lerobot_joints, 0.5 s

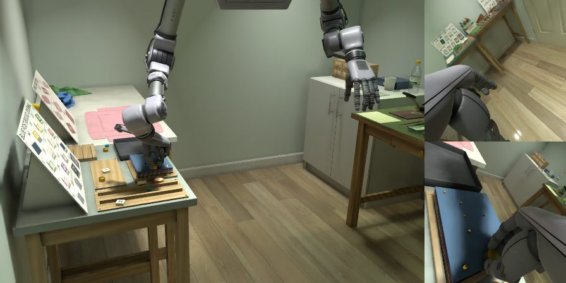R joints -16 17 89 36 -105 -148, 164 -352 44, 0 -1 -100, -85 53 -1, 14, tips 15 33 124, 22 62 125, 5 61 124, -11 40 60, -27 38 55. L joints -56 26 143 -1 -51 26, 217 314 266, 0 0 -100, -100 0 0, 96, tips 15 12 123, 26 -105 124, 5 -106 125, -16 -106 122, -40 -102 103. Torso joints 784. Base. Camera 1489 -252 595, -94 7 -33, 8 100 0
{"right_j1.pos": -16.1, "right_j2.pos": 17.2, "right_j3.pos": 89.3, "right_j4.pos": 36.2, "right_j5.pos": -104.6, "right_j6.pos": -148.3, "right_grip.pos": 15, "right_thumb_x.pos": 14.7, "right_thumb_y.pos": 32.6, "right_thumb_z.pos": 123.7, "right_index_x.pos": 21.8, "right_index_y.pos": 61.8, "right_index_z.pos": 124.7, "right_middle_x.pos": 5.0, "right_middle_y.pos": 61.4, "right_middle_z.pos": 124.5, "right_ring_x.pos": -11.4, "right_ring_y.pos": 40.1, "right_ring_z.pos": 60.1, "right_little_x.pos": -27.1, "right_little_y.pos": 37.6, "right_little_z.pos": 55.1, "left_j1.pos": -55.5, "left_j2.pos": 25.6, "left_j3.pos": 143.1, "left_j4.pos": -1.4, "left_j5.pos": -50.9, "left_j6.pos": 26.5, "left_grip.pos": 100, "left_thumb_x.pos": 15.0, "left_thumb_y.pos": 12.0, "left_thumb_z.pos": 123.1, "left_index_x.pos": 25.9, "left_index_y.pos": -105.4, "left_index_z.pos": 124.4, "left_middle_x.pos": 5.0, "left_middle_y.pos": -106.2, "left_middle_z.pos": 125.3, "left_ring_x.pos": -16.1, "left_ring_y.pos": -106.3, "left_ring_z.pos": 121.7, "left_little_x.pos": -39.7, "left_little_y.pos": -102.0, "left_little_z.pos": 103.2, "t1.pos": 784.1, "forward.pos": 0.0, "left.pos": 0.0, "turn_left.pos": 0.0}

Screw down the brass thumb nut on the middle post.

{"right_j1.pos": -31.5, "right_j2.pos": 32.4, "right_j3.pos": 96.0, "right_j4.pos": 72.1, "right_j5.pos": -62.7, "right_j6.pos": -98.6, "right_grip.pos": 1, "right_thumb_x.pos": 16.7, "right_thumb_y.pos": 44.0, "right_thumb_z.pos": 120.3, "right_index_x.pos": 21.8, "right_index_y.pos": 56.2, "right_index_z.pos": 123.2, "right_middle_x.pos": 5.0, "right_middle_y.pos": 56.9, "right_middle_z.pos": 122.9, "right_ring_x.pos": -11.5, "right_ring_y.pos": 41.5, "right_ring_z.pos": 56.2, "right_little_x.pos": -27.2, "right_little_y.pos": 38.9, "right_little_z.pos": 51.5, "left_j1.pos": -55.6, "left_j2.pos": 25.8, "left_j3.pos": 143.1, "left_j4.pos": -1.5, "left_j5.pos": -50.8, "left_j6.pos": 26.7, "left_grip.pos": 100, "left_thumb_x.pos": 15.0, "left_thumb_y.pos": 11.9, "left_thumb_z.pos": 123.1, "left_index_x.pos": 25.9, "left_index_y.pos": -105.4, "left_index_z.pos": 124.4, "left_middle_x.pos": 5.0, "left_middle_y.pos": -106.2, "left_middle_z.pos": 125.3, "left_ring_x.pos": -16.1, "left_ring_y.pos": -106.3, "left_ring_z.pos": 121.7, "left_little_x.pos": -39.7, "left_little_y.pos": -102.0, "left_little_z.pos": 103.2, "t1.pos": 784.0, "forward.pos": 0.2, "left.pos": 0.0, "turn_left.pos": 0.0}
